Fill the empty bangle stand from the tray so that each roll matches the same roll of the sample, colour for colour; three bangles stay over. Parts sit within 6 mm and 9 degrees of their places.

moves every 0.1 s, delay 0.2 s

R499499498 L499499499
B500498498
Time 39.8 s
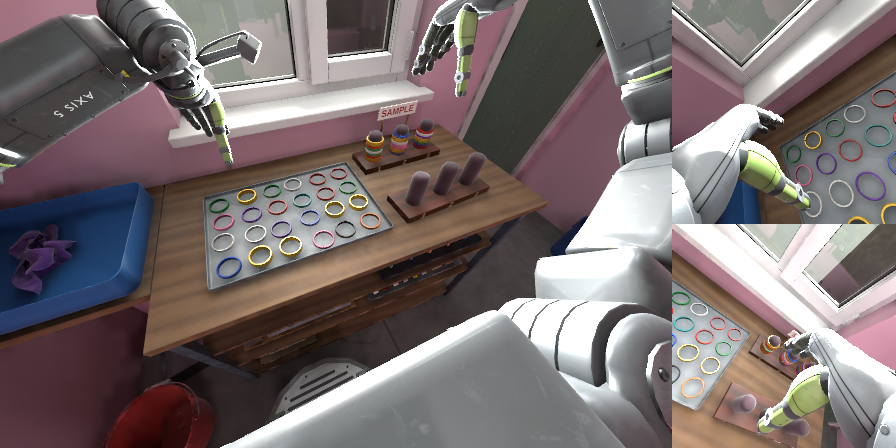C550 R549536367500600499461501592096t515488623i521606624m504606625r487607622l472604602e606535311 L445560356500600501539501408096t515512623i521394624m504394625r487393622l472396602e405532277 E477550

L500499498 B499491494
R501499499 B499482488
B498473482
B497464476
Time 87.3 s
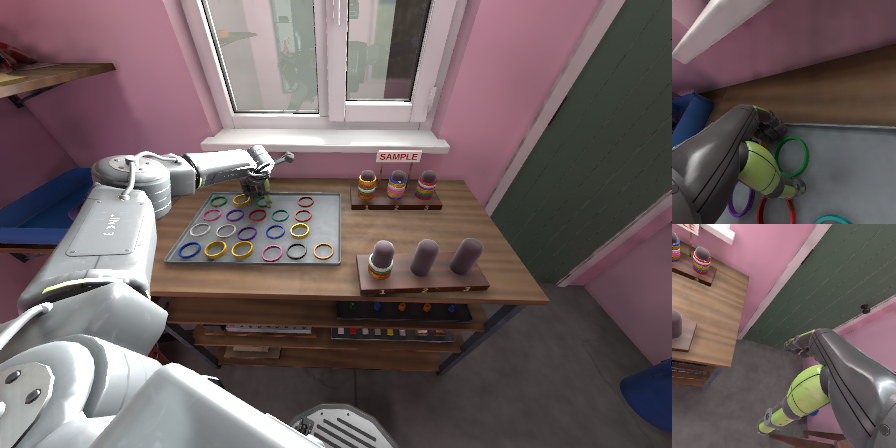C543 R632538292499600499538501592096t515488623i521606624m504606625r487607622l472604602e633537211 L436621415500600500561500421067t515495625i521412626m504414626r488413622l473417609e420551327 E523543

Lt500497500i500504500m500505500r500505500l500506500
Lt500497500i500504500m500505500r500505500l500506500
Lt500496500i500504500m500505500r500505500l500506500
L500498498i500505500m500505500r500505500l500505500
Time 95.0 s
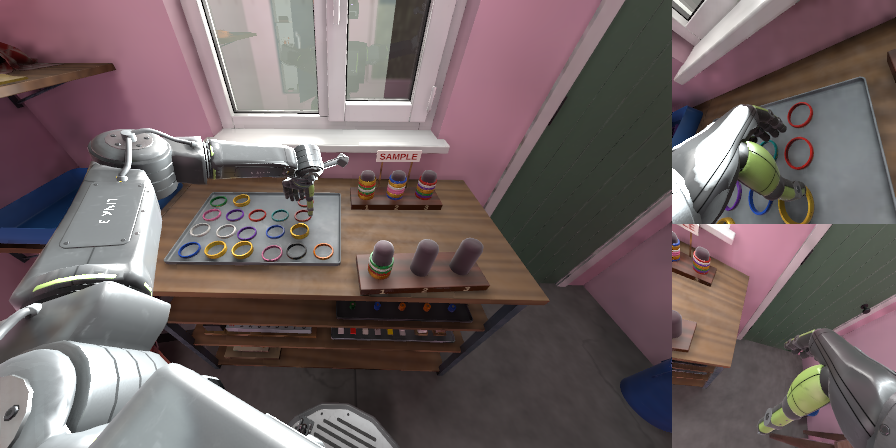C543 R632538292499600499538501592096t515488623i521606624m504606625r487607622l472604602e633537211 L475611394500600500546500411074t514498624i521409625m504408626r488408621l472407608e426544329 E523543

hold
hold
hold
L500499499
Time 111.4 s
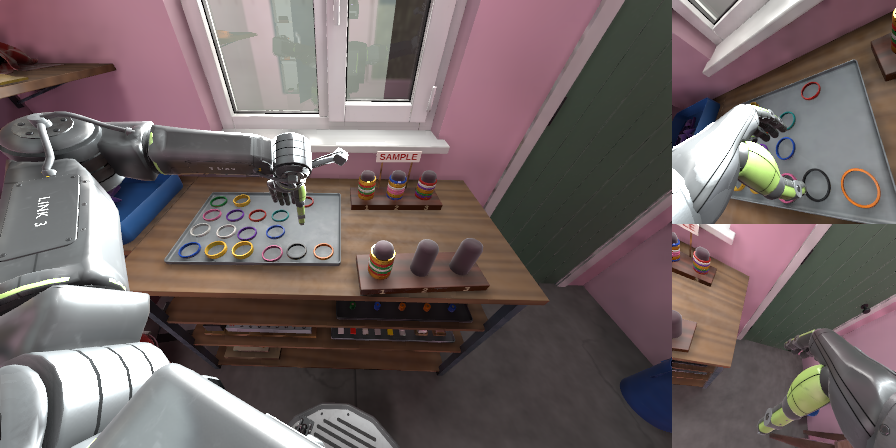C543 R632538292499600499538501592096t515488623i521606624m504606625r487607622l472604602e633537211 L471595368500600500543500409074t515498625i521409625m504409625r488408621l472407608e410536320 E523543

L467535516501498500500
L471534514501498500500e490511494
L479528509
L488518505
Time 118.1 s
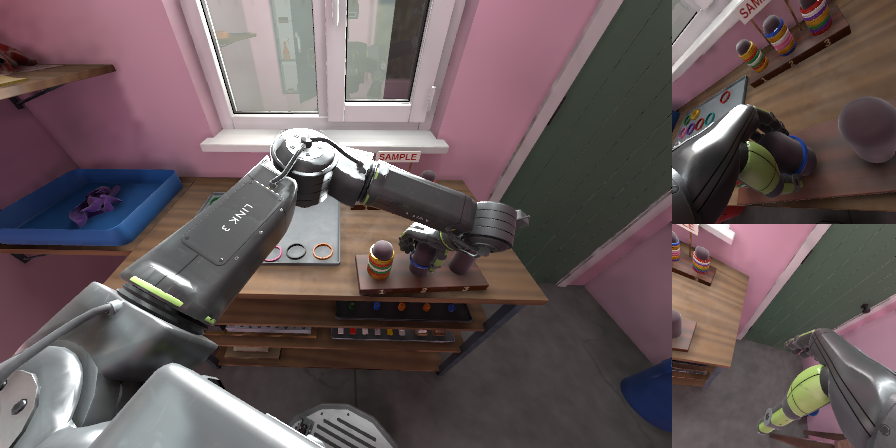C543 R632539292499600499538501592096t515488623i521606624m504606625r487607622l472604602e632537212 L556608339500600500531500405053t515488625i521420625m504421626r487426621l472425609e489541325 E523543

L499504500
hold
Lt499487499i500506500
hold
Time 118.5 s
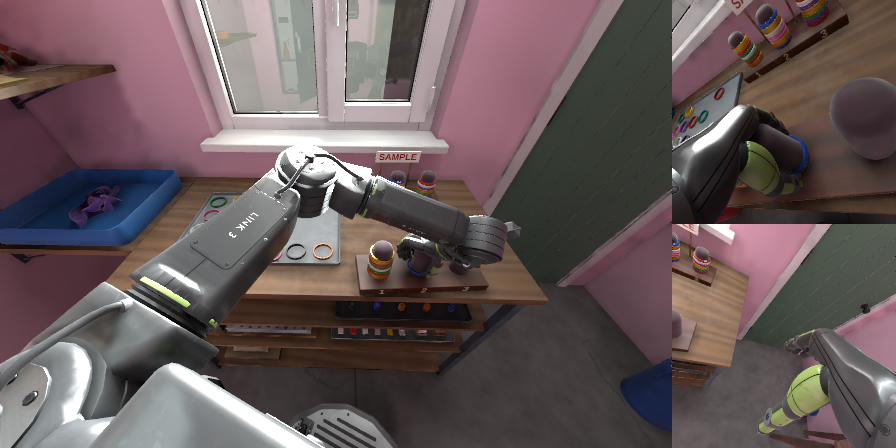C543 R632539292499600499538501592096t515488623i521606624m504606625r487607622l472604602e632537212 L556613339500600500531500405053t515488625i521420625m504421626r487426621l472425609e490547326 E523543

Lt499490499i500505499m500504499
Lt500497500i500502500m500501500
L498499500t501501500i500499500m500499500r500499500l500499500
Lt501503500i500497500m500497500r500496500l500496500
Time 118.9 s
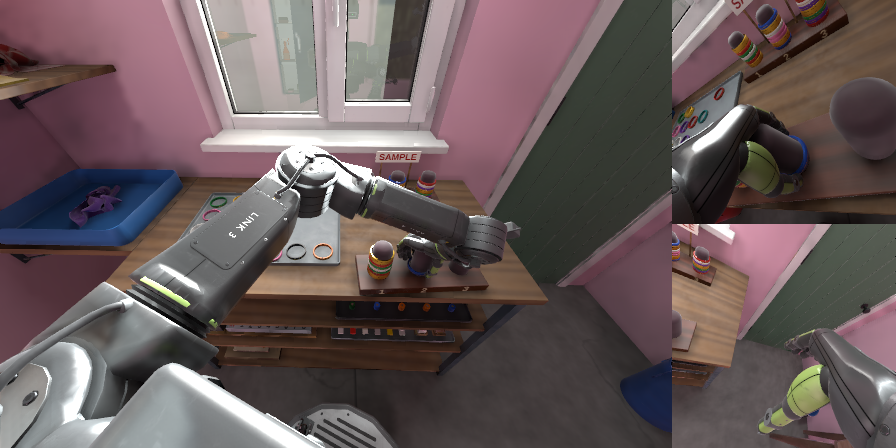C543 R632539292499600499538501592096t515488623i521606624m504606625r487607622l472604602e632537212 L556613339500600500531500405053t515488625i521420626m504421626r487426621l472425609e490547326 E523543

L498497500t500505500i500495500m500495500r500494500l500494500
L499489500500500500500t500510500i500489500m500488500r500485500l500483499
L499477500t499510500i500491500m500490500r500485500
L499462499t500506500
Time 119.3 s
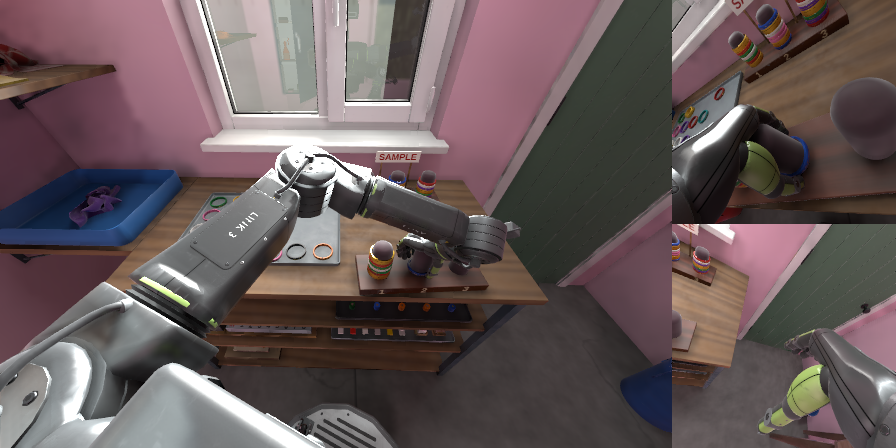C543 R632539292499600499538501592096t515488623i521606624m504606625r487607622l472604602e632537212 L555613339500600500531500405061t516493625i521416626m503417626r487422621l472420609e489546326 E523543

L497450499t500500499m501499500
L490446500t500497500
L479450502
L465459505e468467503
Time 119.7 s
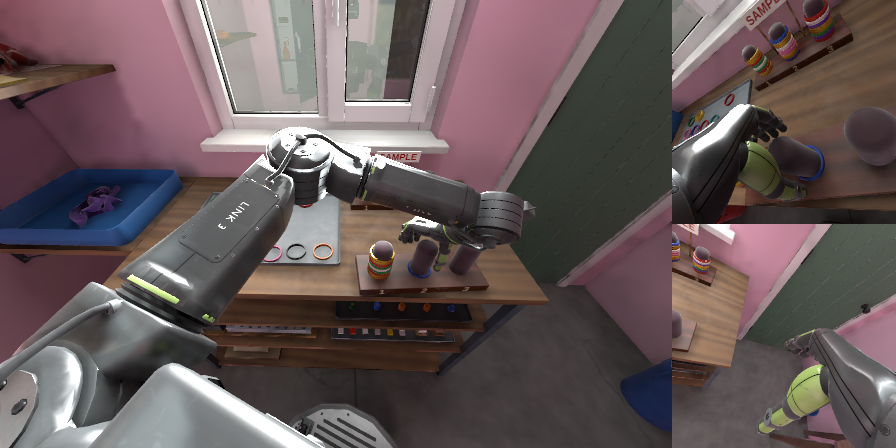C543 R632539292499600499538501592096t515488623i521606624m504606625r487607622l472604602e632537211 L555599339500600500531500405077t515500625i521408626m504408626r487409622l472408608e488538325 E523543

L454470507500499500500e459470504
L447480507500497500500e454474503
L446487507e452480502
L444492507499497501500e451487501
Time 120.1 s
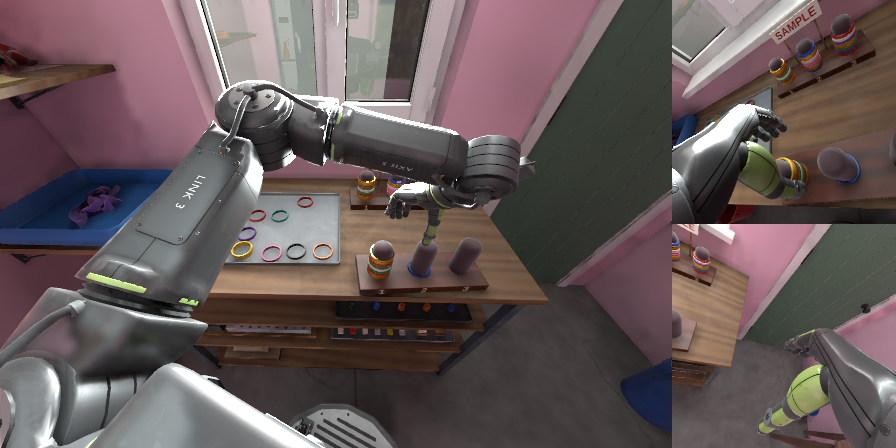C543 R632538292499600499538501592096t515488623i521606624m504606625r487607622l472604602e632537212 L539580341501600501532500405074t515498625i521408626m504409626r487408621l472408608e469522327 E523543

L444497507499497501500
L444500507500497500500
L443502507500496500500
L444505507500496501500
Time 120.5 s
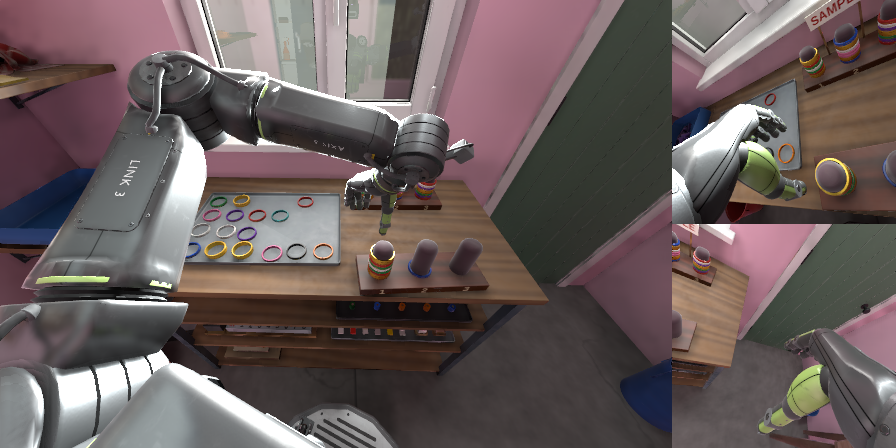C543 R632539292499600499538501592096t515488623i521606624m504606625r487607622l472604602e632537212 L516578344501600500536500407074t515498625i521408626m504409626r487408621l472408608e446520327 E523543

L444507507500496501500
L445509507500497501500
L445510507500496500500
L445511506500496500500
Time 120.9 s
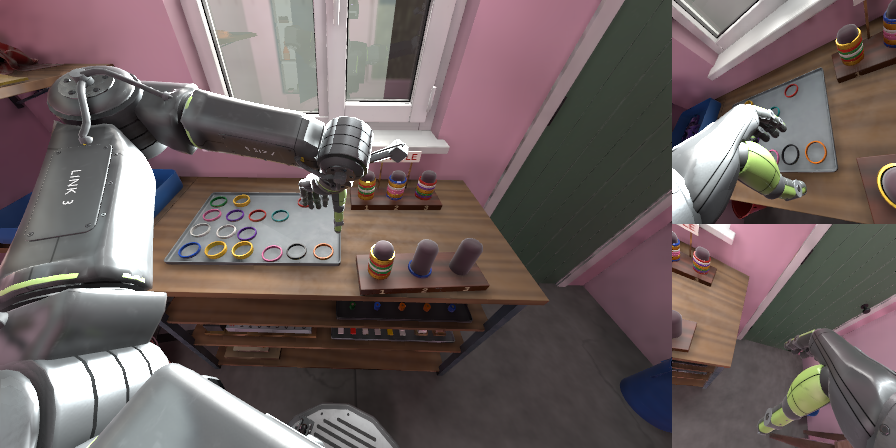C543 R632538292499600499538501592096t515488623i521606624m504606625r487607622l472604602e633537211 L495580347500600500540500409074t515498625i521408626m504409626r487408621l472408608e429523325 E523543

L446513506500496500500e452519476
L446515507500496500500
L447516507500497500500
L448518506500497501500
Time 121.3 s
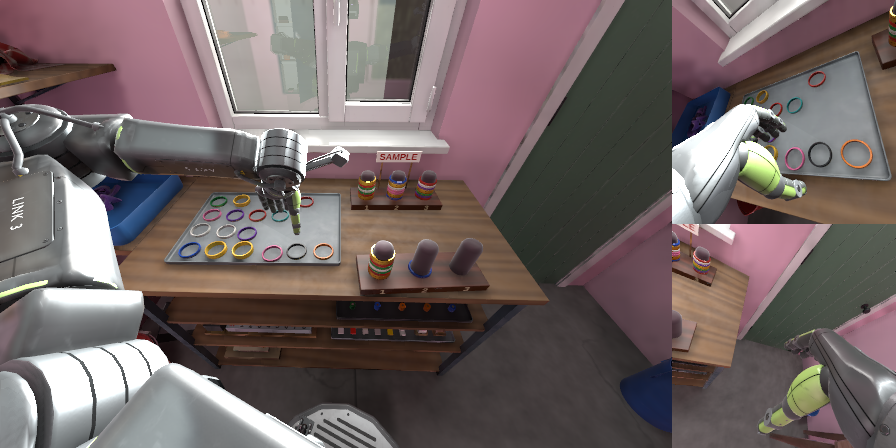C543 R632538292499600499538501592096t515488623i521606624m504606625r487607622l472604602e633537212 L469586350501600500546500411074t515498625i521408626m504409626r487408621l472408608e403534313 E523543

L449519506500496501500
L449521506500496500500
L450522506500497500500
L451525506500497500500
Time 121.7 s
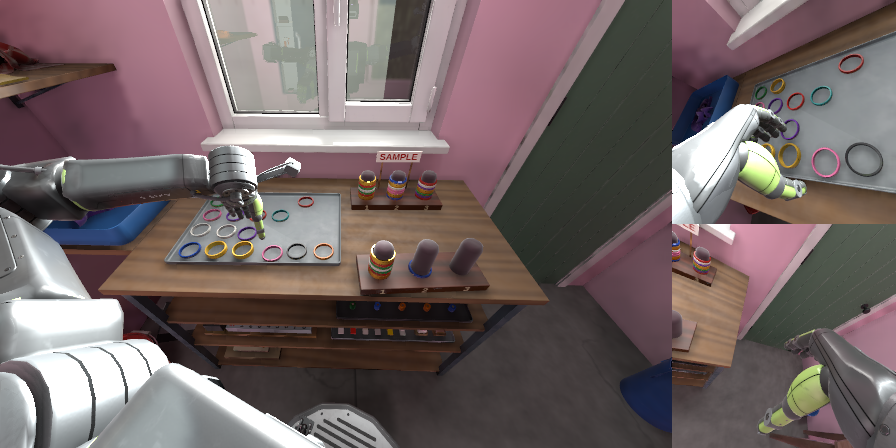C543 R632538292499600499538501592096t515488623i521606624m504606625r487607622l472604602e633537212 L447594353500600500551500414074t515498625i521408626m504409626r487408621l472408608e388547299 E523543

L452528506
L456529505501498500500
L461529505501497500500
L471524504
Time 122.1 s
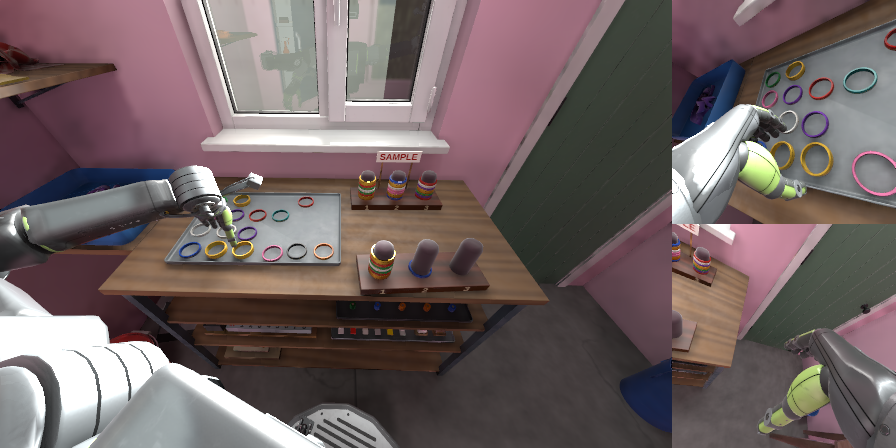C543 R632538292499600499538501592096t515488623i521606624m504606625r487607622l472604602e633537212 L426606356501600499554499416074t515498625i521408626m504409626r487408621l472408608e380557284 E523543

L481517502
L491508501
hold
L501499500
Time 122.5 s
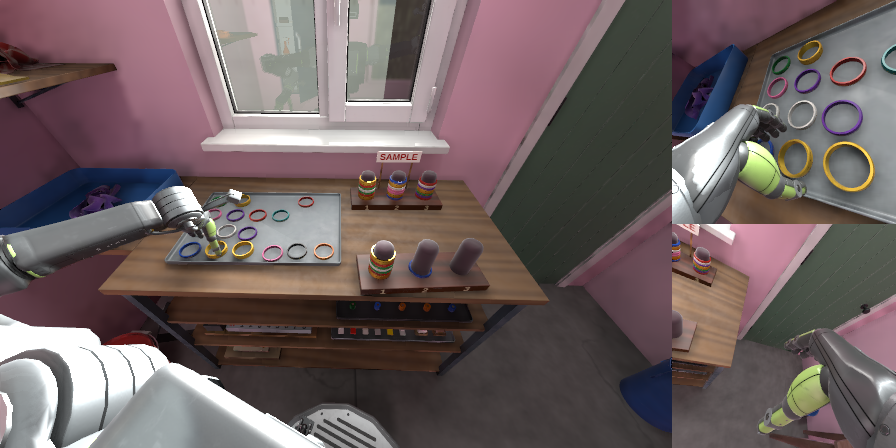C543 R632538292500600499538501592096t515488623i521606624m504606625r487607622l472604602e633537212 L415615357501600500555499417074t515498625i521408626m504409626r487408621l472408608e378558279 E523543

hold
hold
hold
L501499500
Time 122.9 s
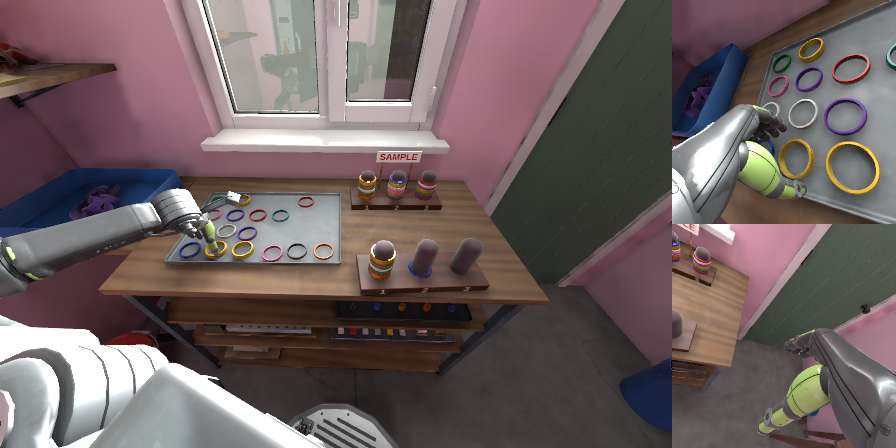C543 R632538292500600499538501592096t515488623i521606624m504606625r487607622l472604602e633537212 L415615357501600500556500417074t515498625i521408626m504409626r487408621l472408608e378558279 E523543

L502499500
hold
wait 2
L499507499t500497500i500504500m500505500r500505500l500505501
L499514499
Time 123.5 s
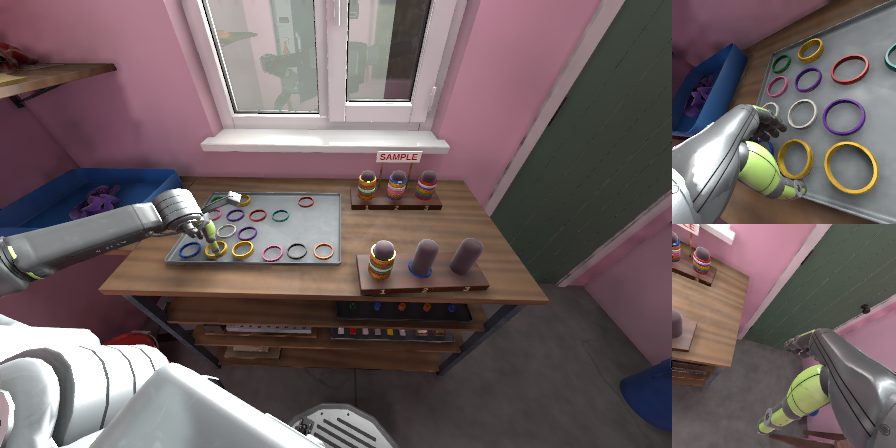C543 R632538292500600499538501592096t515488623i521606624m504606625r487607622l472604602e633537212 L415615357501600500556500417074t515498625i521408626m504409626r487408621l472408608e378558279 E523543

L499514499t500497500i500504500r500505500l500505501
L500510500t500497500i500504500m500505500r500505500l500500499
L500506500t500496500i500504500m500505500r500505500l499498499
Li500504500m500505500r500505500l499497498
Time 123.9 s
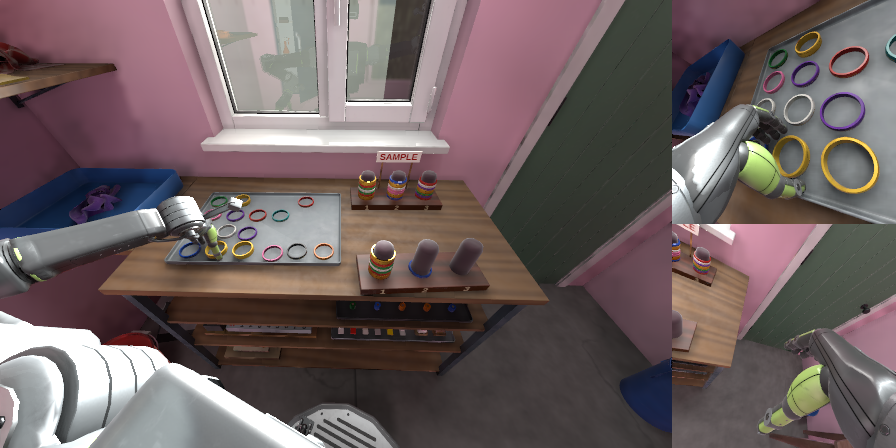C543 R632538292500600499538501592096t515488623i521606624m504606625r487607622l472604602e633537212 L415620357501600500555500417067t515495625i521412626m504414626r487413621l473417611e378558280 E523543

Lt500497500i500504500m500505500r500505500l499497498
L500502498499500500500t500496500i500504500m500505500r500505500l499497498
L500501498t500496500i500505500m500505500r500505500l499492498
L501498499t500496500i500505500m500505500r500505500
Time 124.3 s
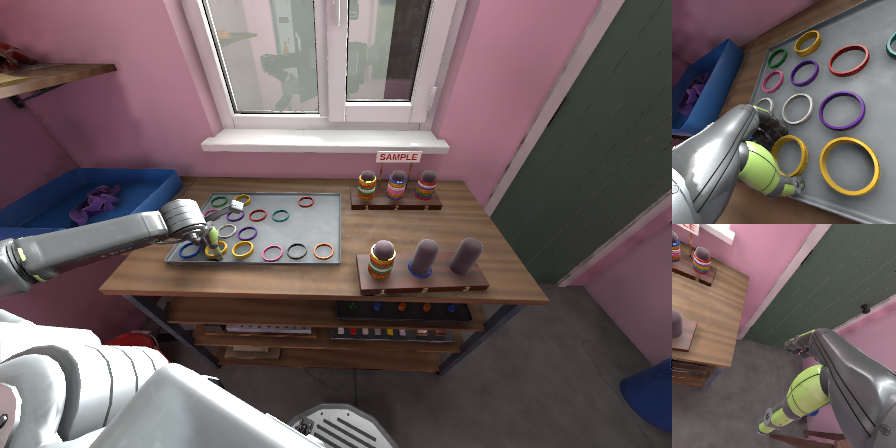C543 R632538292500600499538501592096t515488623i521606624m504606625r487607622l472604602e633537212 L415621358500600501556501417059t515491625i521417626m504417625r487420621l473418611e378558280 E523543

L504490498t500501500i500505500m500505500r500505500
L510480498t500497500i500501500m500500499r500501500
L523472496t500491499i500501499m500500499
L536469493t500485498i499503499m500500499
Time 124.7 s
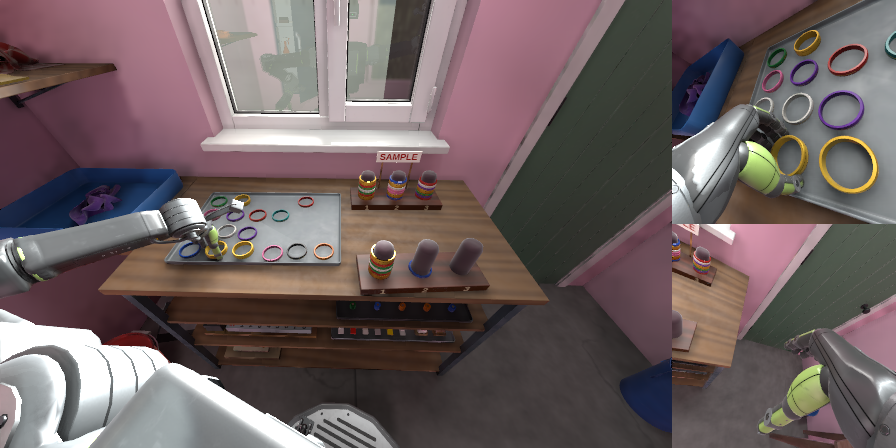C543 R632538292500600499538501592096t515488623i521606624m504606625r487607622l472604602e633537212 L416620357500600500555500417054t515490625i521420626m504421626r487425622l472410609e379558280 E523543

L545471491500501500500t500487499m500502500
L549475491500502500500i499508500m500506500r500501500
L551479491499502500500r500502500
L551482491499503501500
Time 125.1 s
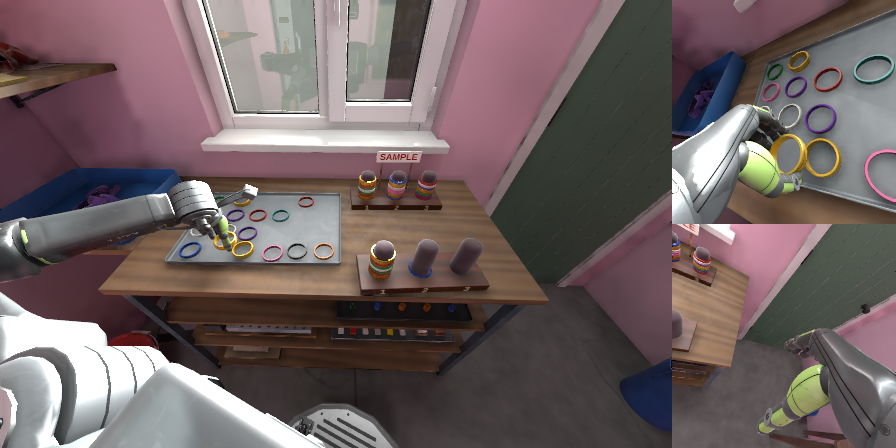C543 R632538292500600499538501592096t515488623i521606624m504606625r487607622l472604602e633537212 L429608354500600501555500417053t515487624i521419625m504419625r487424622l472410609e381555287 E523543

L552484491499503500500e531474541
L552485491500503500500e537471540
L553486491500504500500e542473538
L553488491499504500500e544479535
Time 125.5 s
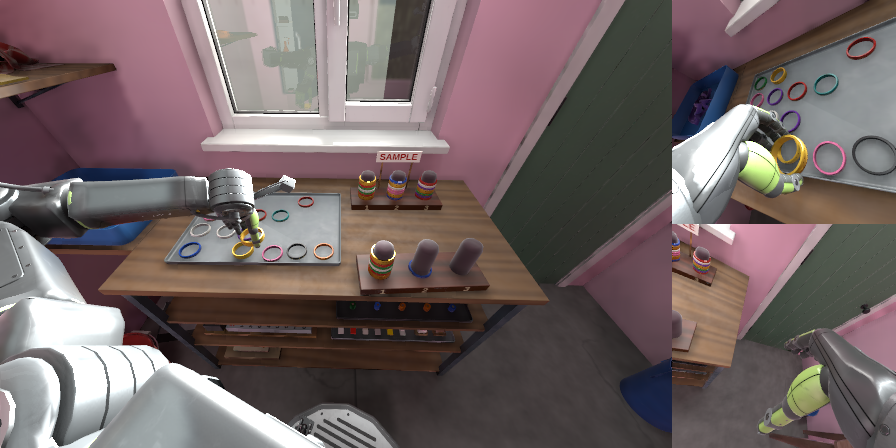C543 R632538292500600499538501592096t515488623i521606624m504606625r487607622l472604602e633537212 L454599350500600500552500414052t515488624i521420626m504420626r487426622l472410609e396542309 E523543

L552489492500504500500e547480531
L553490491500505500500e549482527
L554490491500505499500e552484523
L553491492500504499500e552488519
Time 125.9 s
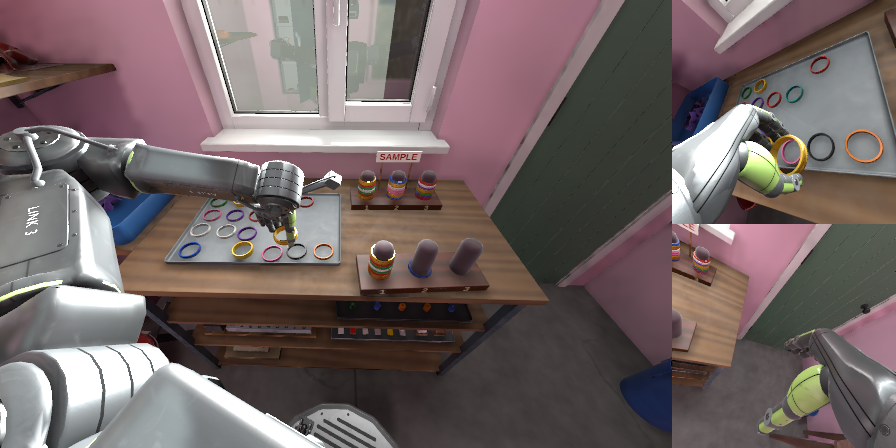C543 R632538292500600499538501592096t515488623i521606624m504606625r487607622l472604602e633537212 L477594347499600500546501411052t515488625i521420626m504420626r487426622l472410609e417534323 E523543

L553492493500504499500e552490515
L552494492500504500500e552492511
L553494492500505500500e553493507
L553495493500505499500
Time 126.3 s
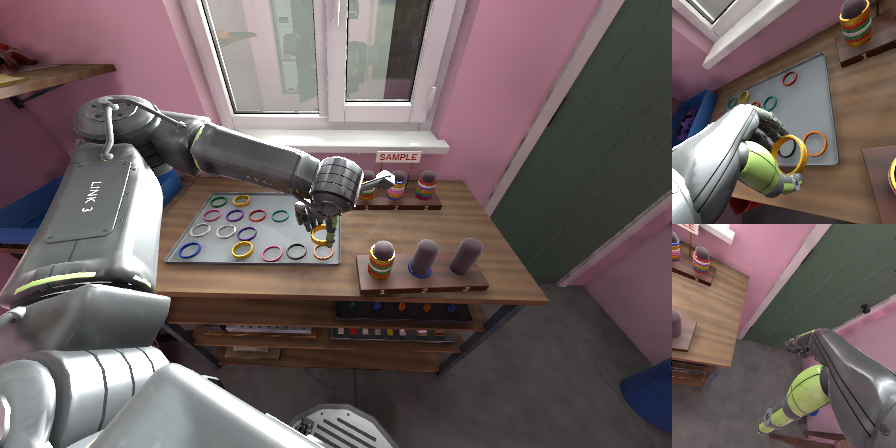C543 R632539292499600499538501592096t515488623i521606624m504606625r487607622l472604602e633537211 L498591344500600500541500409052t515488625i521420626m504420626r487426622l472410609e434530329 E523543

L553496494500504499500
L553496495500503499500
L553497495500503499500
L553498495500503499500
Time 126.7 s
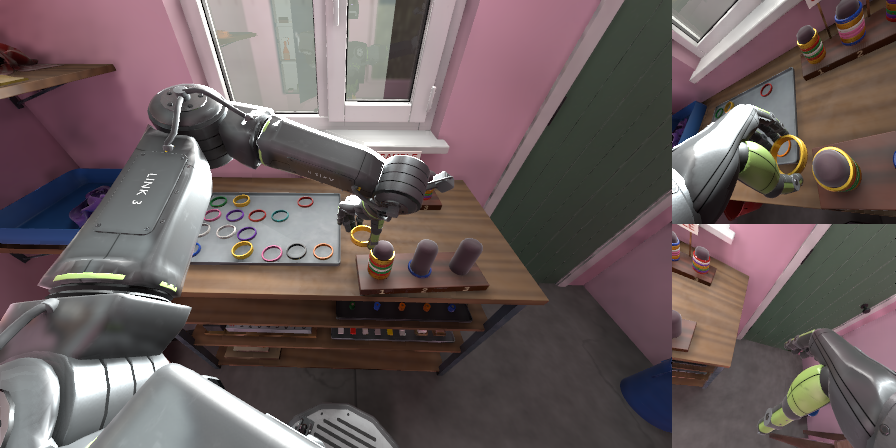C543 R632539292499600499538501592096t515488623i521606624m504606625r487607622l472604602e632537211 L521590341500600500535500406052t515488625i521420626m504420626r487426622l472410609e456528331 E523543

L551499495501502499500
L547500496501502499500
L536500497
L524499498
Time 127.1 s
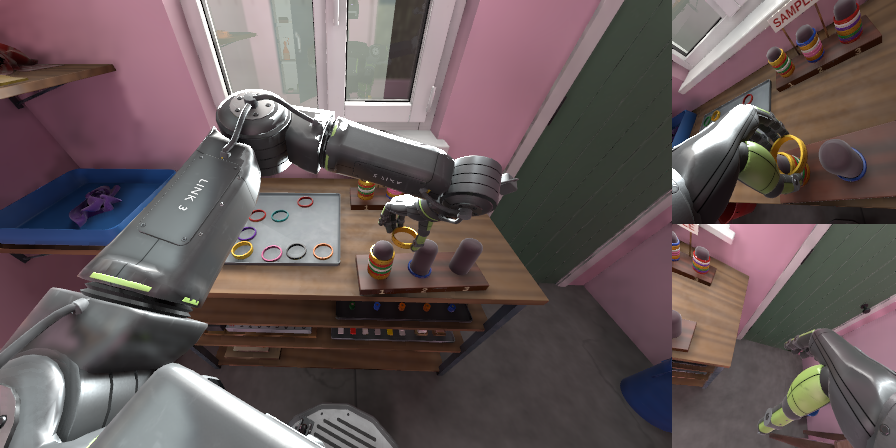C543 R632539292499600499538501592096t515488623i521606624m504606625r487607622l472604602e632537212 L547589339500600500532500405052t515488625i521420626m504420626r487426622l472410609e482530326 E523543

L510499499
hold
hold
hold
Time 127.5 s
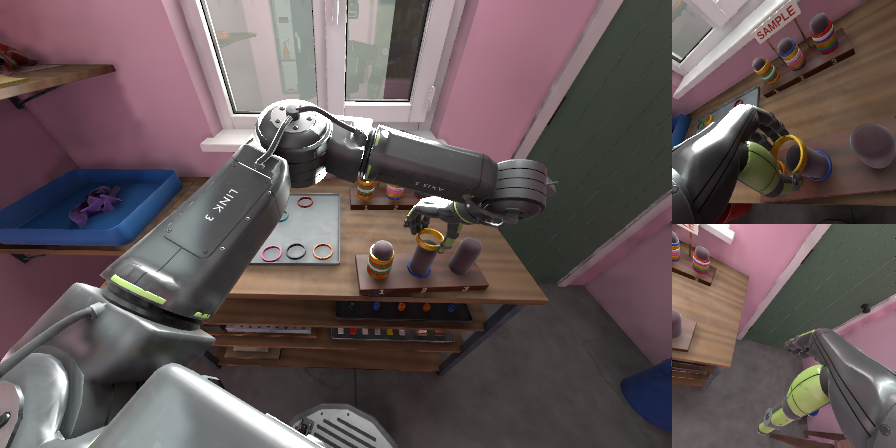C543 R632539292499600499538501592096t515488623i521606624m504606625r487607622l472604602e632537212 L556590339500600500531500405052t515488625i521420626m504420626r487426622l472410609e488531323 E523543

hold
hold
hold
L497498500
